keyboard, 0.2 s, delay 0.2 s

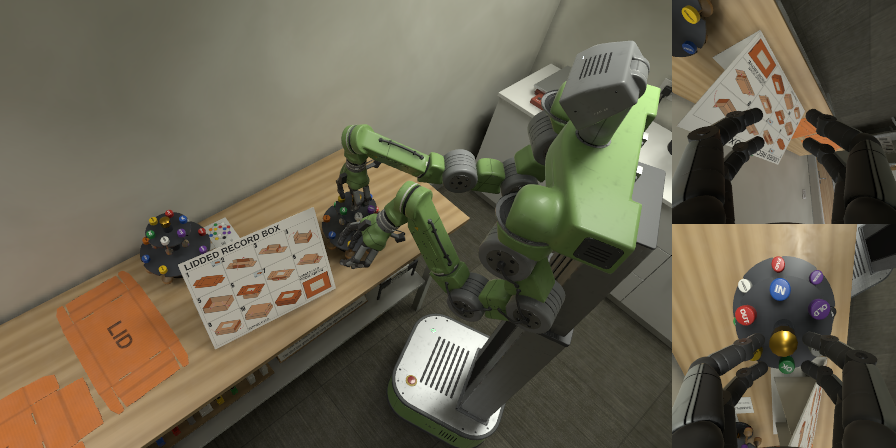R 96 1096 954, 0 100 1, 54 0 -84, 40, tips 19 -28 146, 18 28 147, -18 28 146, -18 -28 146. L 73 1014 690, -56 83 -4, 8 0 -100, 46, tips 19 31 147, 18 -31 146, -18 -31 147, -18 31 146. Base. Camera 1324, 3 79 61, 100 -4 0

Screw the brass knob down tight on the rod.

R> d8 s2 q25 L> x1
